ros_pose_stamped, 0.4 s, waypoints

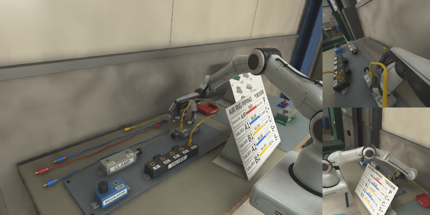R 675 -56 68, -44 54 -72, 77 63 1, 17, tips 24 39 154, 25 94 156, 9 62 104, -14 57 90, -31 56 81. Base. Camera 6 741 627, 65 -63 -42, -68 -73 5
pose: {position: {x: 0.6753, y: -0.0555, z: 0.0683}, orientation: {x: -0.394, y: -0.838, z: -0.165, w: 0.338}}
gripper: {position: 0.0172}
thumb: {thumb_x: 0.0241, thumb_y: 0.0395, thumb_z: 0.1544}
index: {index_x: 0.0248, index_y: 0.0940, index_z: 0.1561}
middle: {middle_x: 0.0089, middle_y: 0.0620, middle_z: 0.1036}
ring: {ring_x: -0.0141, ring_y: 0.0572, ring_z: 0.0904}
little: {little_x: -0.0309, little_y: 0.0559, little_z: 0.0814}
base: {forward: 0.0000, left: 0.0000, turn_left: 0.000}

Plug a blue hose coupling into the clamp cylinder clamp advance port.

pose: {position: {x: 0.6946, y: -0.0793, z: 0.1238}, orientation: {x: -0.392, y: -0.839, z: -0.167, w: 0.337}}
gripper: {position: 0.0163}
thumb: {thumb_x: 0.0241, thumb_y: 0.0394, thumb_z: 0.1545}
index: {index_x: 0.0238, index_y: 0.0930, index_z: 0.1561}
middle: {middle_x: 0.0089, middle_y: 0.0621, middle_z: 0.1050}
ring: {ring_x: -0.0141, ring_y: 0.0573, ring_z: 0.0939}
little: {little_x: -0.0300, little_y: 0.0558, little_z: 0.0841}
base: {forward: -0.0001, left: 0.0000, turn_left: 0.000}
